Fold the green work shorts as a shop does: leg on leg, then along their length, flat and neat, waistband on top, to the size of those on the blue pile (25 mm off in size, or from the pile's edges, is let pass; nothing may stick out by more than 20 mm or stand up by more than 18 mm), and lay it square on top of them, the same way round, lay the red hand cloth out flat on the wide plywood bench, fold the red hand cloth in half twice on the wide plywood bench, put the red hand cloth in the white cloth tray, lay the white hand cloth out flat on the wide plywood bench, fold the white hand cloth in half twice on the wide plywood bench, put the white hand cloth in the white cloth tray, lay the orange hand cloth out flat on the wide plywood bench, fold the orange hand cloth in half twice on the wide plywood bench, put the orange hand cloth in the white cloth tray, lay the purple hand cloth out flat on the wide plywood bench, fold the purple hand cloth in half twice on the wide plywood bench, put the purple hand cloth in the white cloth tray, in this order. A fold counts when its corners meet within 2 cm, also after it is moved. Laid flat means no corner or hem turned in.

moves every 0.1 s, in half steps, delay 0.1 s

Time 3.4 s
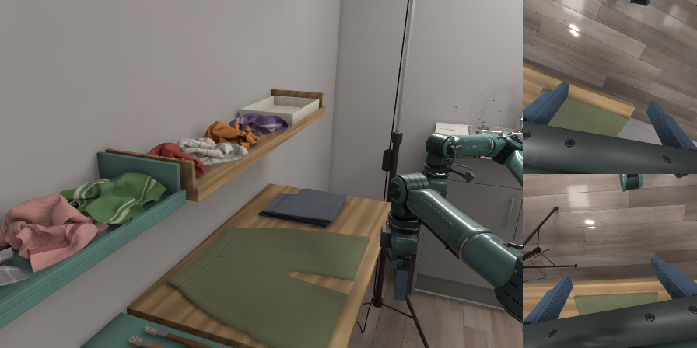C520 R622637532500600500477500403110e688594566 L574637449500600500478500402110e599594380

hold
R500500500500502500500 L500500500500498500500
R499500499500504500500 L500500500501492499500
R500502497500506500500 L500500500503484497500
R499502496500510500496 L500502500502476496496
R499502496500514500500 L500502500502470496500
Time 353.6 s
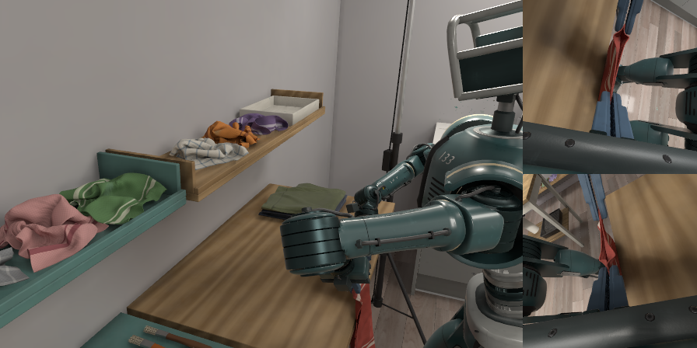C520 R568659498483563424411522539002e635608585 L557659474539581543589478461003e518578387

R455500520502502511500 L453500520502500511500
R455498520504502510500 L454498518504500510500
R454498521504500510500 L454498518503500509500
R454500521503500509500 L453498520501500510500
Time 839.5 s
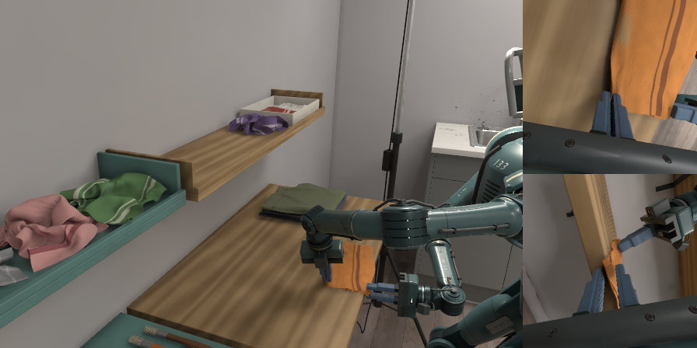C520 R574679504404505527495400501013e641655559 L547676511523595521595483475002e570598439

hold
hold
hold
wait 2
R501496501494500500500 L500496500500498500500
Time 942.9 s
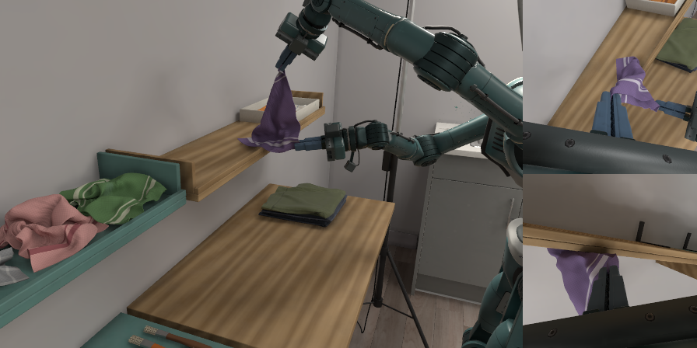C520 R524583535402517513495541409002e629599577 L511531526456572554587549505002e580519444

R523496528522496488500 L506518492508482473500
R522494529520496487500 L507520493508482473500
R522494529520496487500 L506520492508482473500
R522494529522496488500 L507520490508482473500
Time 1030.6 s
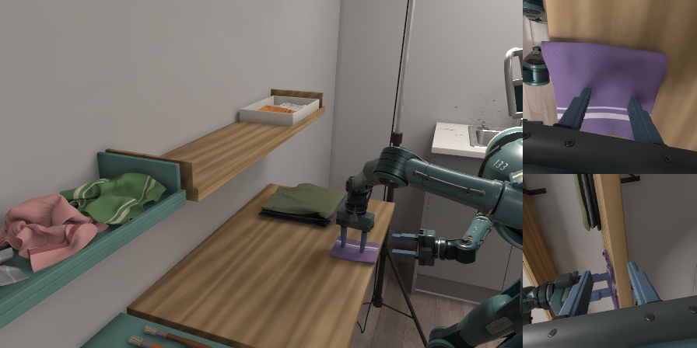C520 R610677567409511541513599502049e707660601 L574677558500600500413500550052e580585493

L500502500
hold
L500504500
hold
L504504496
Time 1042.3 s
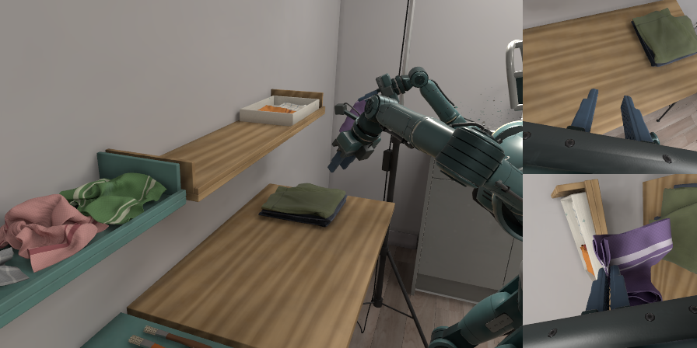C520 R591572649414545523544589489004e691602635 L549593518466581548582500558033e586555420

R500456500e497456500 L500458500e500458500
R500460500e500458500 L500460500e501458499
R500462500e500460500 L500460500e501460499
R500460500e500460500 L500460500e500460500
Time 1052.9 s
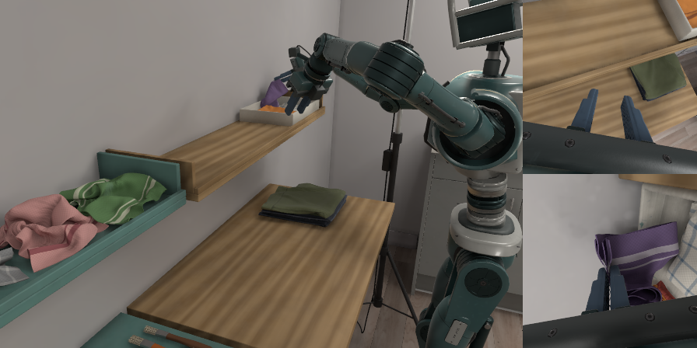C520 R514560687408538504538592498004e622570648 L522563545466581548581500558033e559523446

R515508489489518497500
R520508484489520497500
R522510482489520497500
R522510485489520497500
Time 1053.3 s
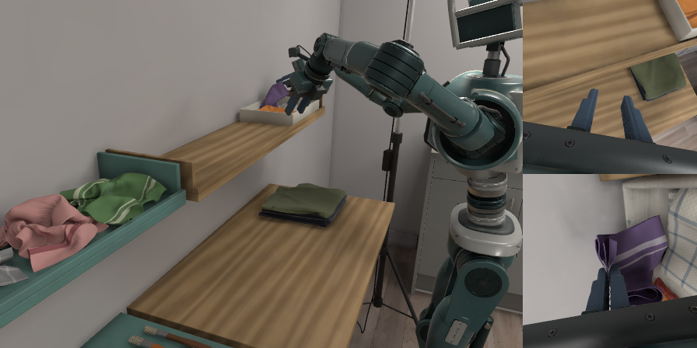C520 R517562684409540513538592486004e627576650 L522563545466581548581500558033e559523446

R520510487489520497500
R519510485492520497500
R519510485492520497500
R519508488492518497500
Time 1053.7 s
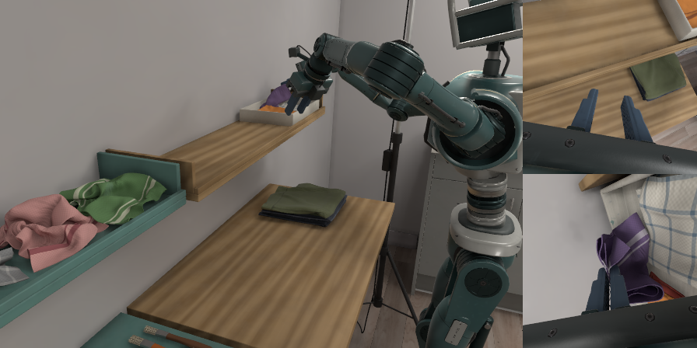C520 R521564681413543524536589474004e632579652 L522563545466581548581500558033e559523446

R514506492493514498500
R509504495496508498500
R503502497497504497500
hold
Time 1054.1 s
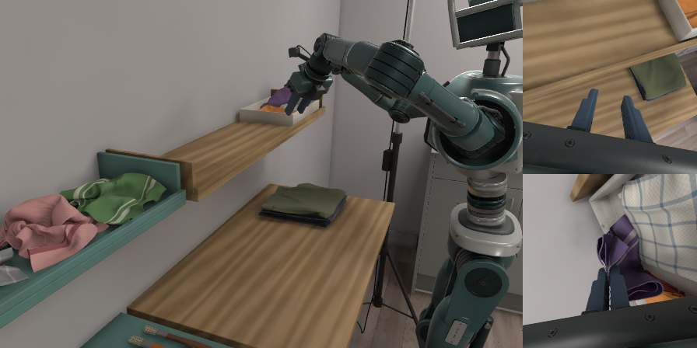C520 R524565679416545531534587466004e633581652 L522563545466581548581500558033e559523446

hold
hold
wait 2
R500500500499500501500
hold
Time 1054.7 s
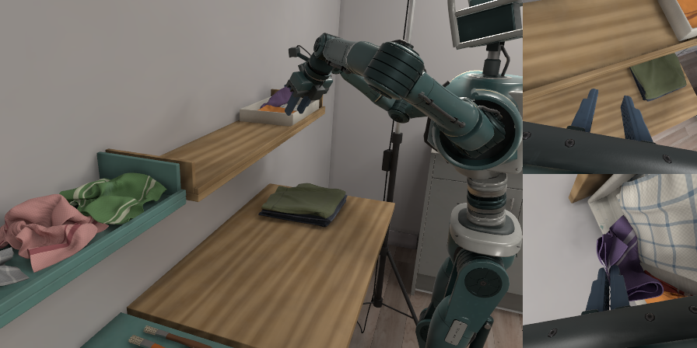C520 R524565679417546531535587465004e633581652 L522563545466581548581500558033e559523446

R503500500500500500500
R504500499501500499500
R509502497502502496500
R516502496502504496500
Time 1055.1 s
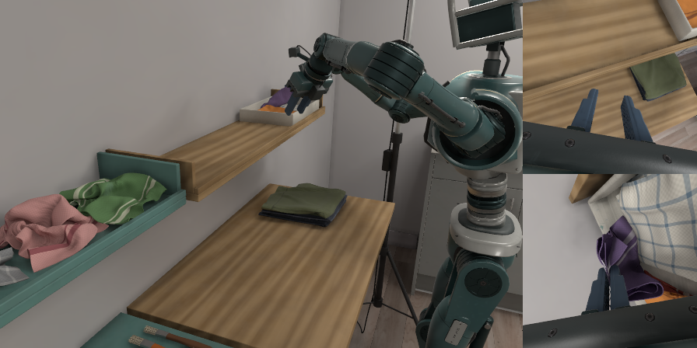C520 R525565678417546531535587465004e633581652 L522563545466581548581500558033e559523446

R521502494503504494500
R523504495503502494500
R523504498503502492500
R521504496503502492500
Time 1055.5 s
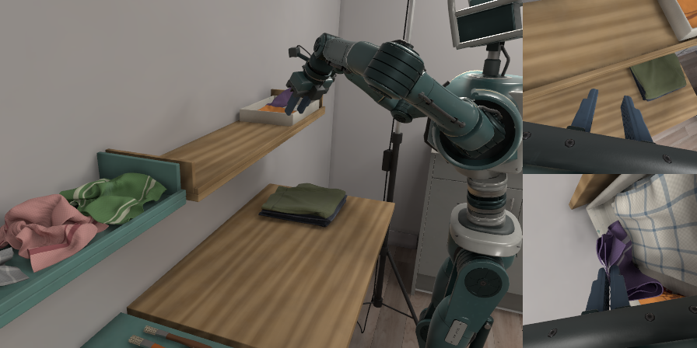C520 R530566677420548534538586466004e636581653 L522563545466581548581500558033e559523446

R520506495505500490500
R520510498503500489500
R518510499503498489500
R517512501503498489500
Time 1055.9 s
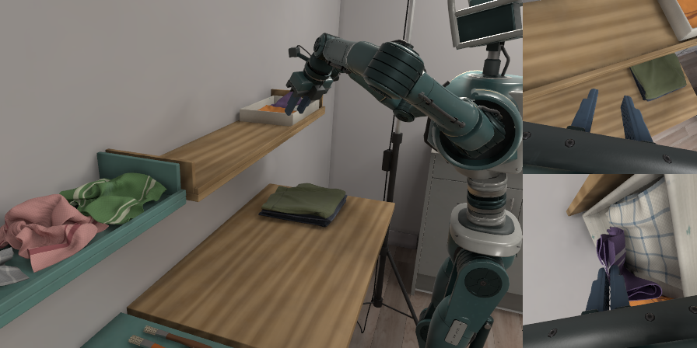C520 R534568677424553536544584469004e638580654 L522563545466581548581500558033e559523446

R516512502503498492500
R511508500502498493500
R506506500
hold
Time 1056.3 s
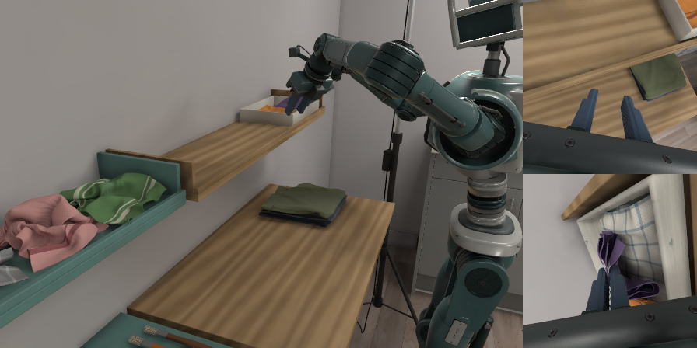C520 R537570677426557536549582471004e640580655 L522563545466581548581500558033e559523446

hold
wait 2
R499500496
R497500491500502500500
R495500486499504501500
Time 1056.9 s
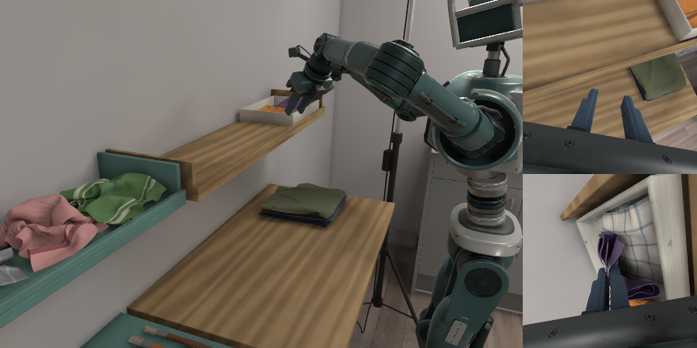C520 R537570677426557536549582471004e640580655 L522563545466581548581500558033e559523446

R494500481496506501500
R494500481496506501500
R495500486499506501500
R497502491499504499500
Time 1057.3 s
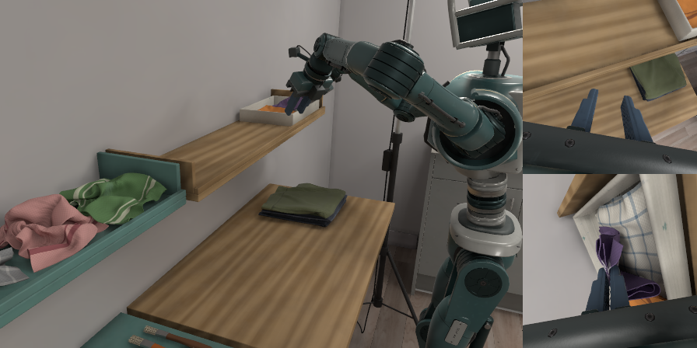C520 R536570673427557538547582468004e638581654 L522563545466581548581500558033e559523446

R500504497499502499500
R501510499
R501516499500500497500
R503516500502498496500
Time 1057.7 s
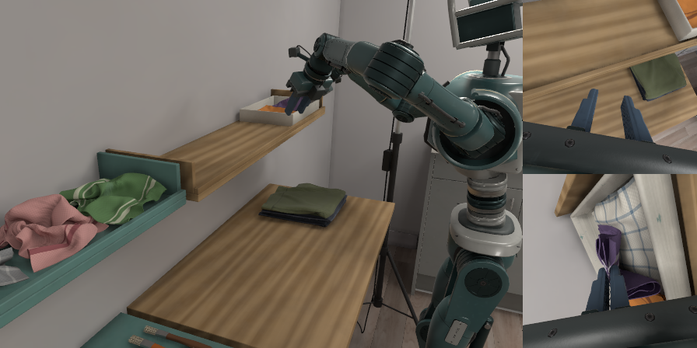C520 R536571672428557539547582466004e638581654 L522563545466581548581500558033e559523446

R503514500503496494500
R507512504503494494500
R508508509502494496500
R509506513502494496500
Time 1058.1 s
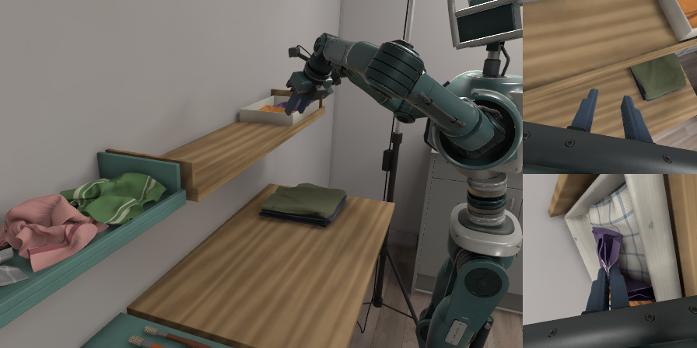C520 R536574672429559538551580469004e639582654 L522563545466581548581500558033e559523446

R511506515502494496500
R511506515502494496500
R511508512500494494500
R511506512500494494500
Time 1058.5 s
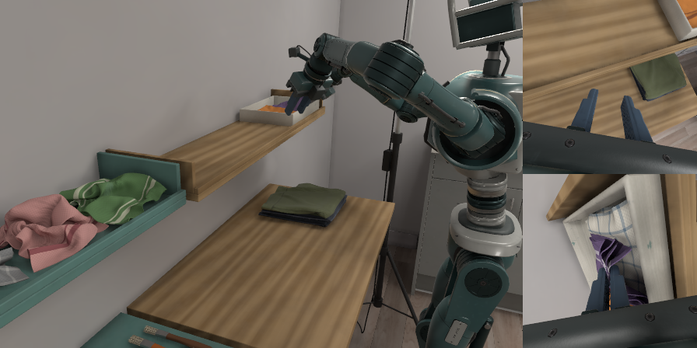C520 R539576675429561536554579472004e642581655 L522563545466581548581500558033e559523446

R509506513502494496500
R508506512502496496500
R507506510502496496500
R505504509
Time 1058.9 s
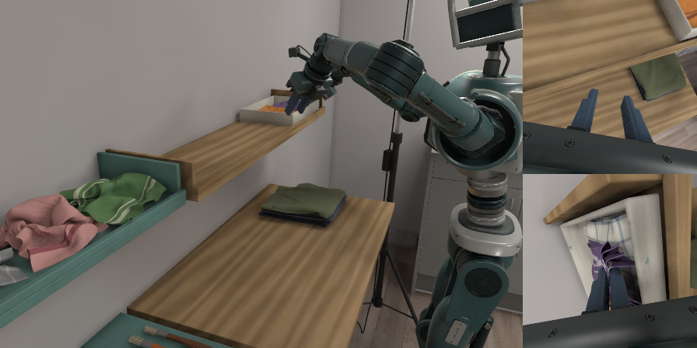C520 R541577678430563533558578475004e644581656 L522563545466581548581500558033e559523446

R505504506499498499500
hold
hold
R500500500501500499500
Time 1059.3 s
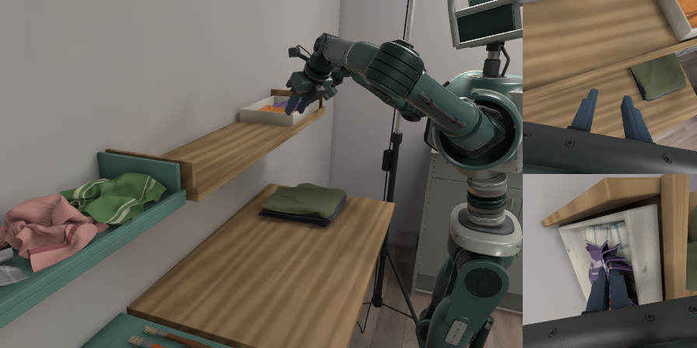C520 R542578679430564532559577476004e645581656 L522563545466581548581500558033e559523446

hold
hold
R497494500500500503500
R496488498
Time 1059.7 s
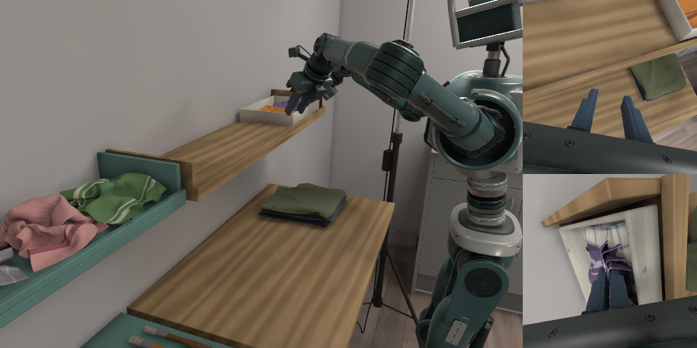C520 R542578679430564532560577477004e645581656 L522563545466581548581500558033e559523446

R492480500501498504500
R487474501501498507500
R484468501501498510500
R481466504501498510500
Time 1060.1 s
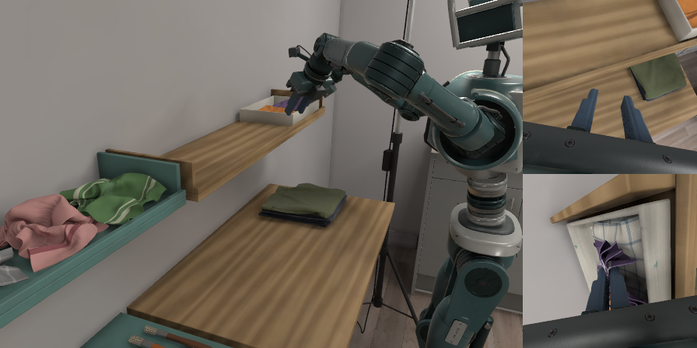C520 R540574679428561532557579477004e643580656 L522563545466581548581500558033e559523446

R480464505502496511500
R479462506502492511500
R476462509504490510500
R473462509504490510500
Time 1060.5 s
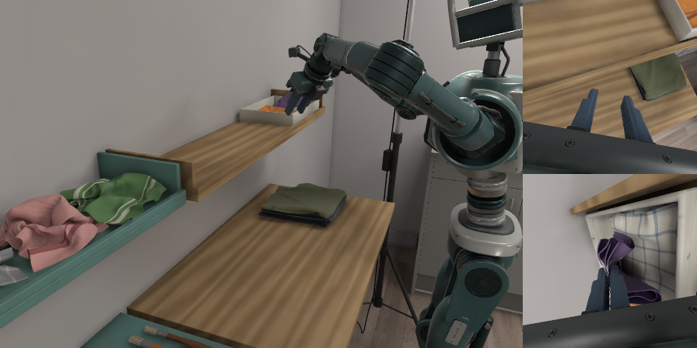C520 R536566680422555530551584480004e640578656 L522563545466581548581500558033e559523446

R471464510504492510500
R471466510504492510500
R470470509504490510500
R471472510502490511500
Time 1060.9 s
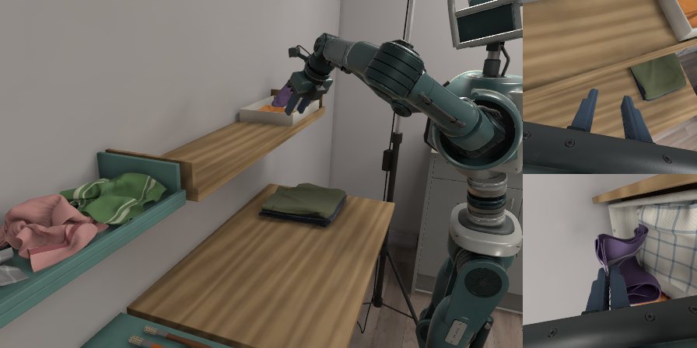C520 R529558682416548526546588486004e635575654 L522563545466581548581500558033e559523446

R471476510502490511500
R473480512504490510500
R474486510504490510500
R478494509503492509500
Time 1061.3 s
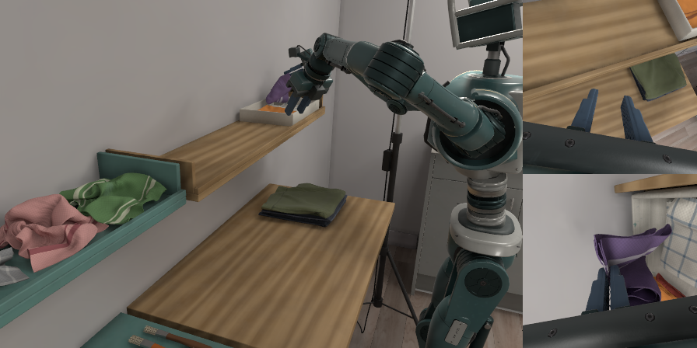C520 R523552685411541520540591492004e630572653 L522563545466581548581500558033e559523446

R483502508501494507500
R486508508500496506500
R486512505500496506500
R486510505503496506500
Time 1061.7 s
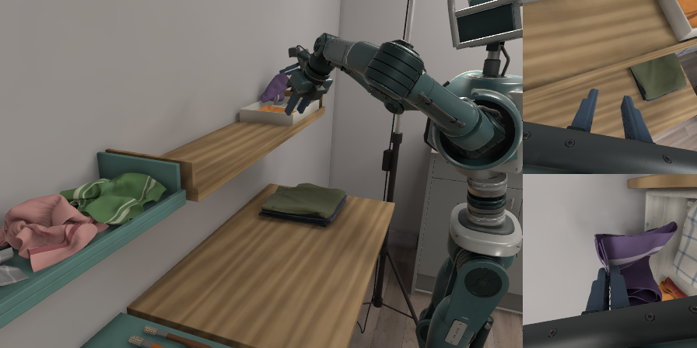C520 R519552687408536515535593494004e627572651 L522563545466581548581500558033e559523446

R484508507501498504500
R483508508500500506500
R484506507
R484504507501500504500
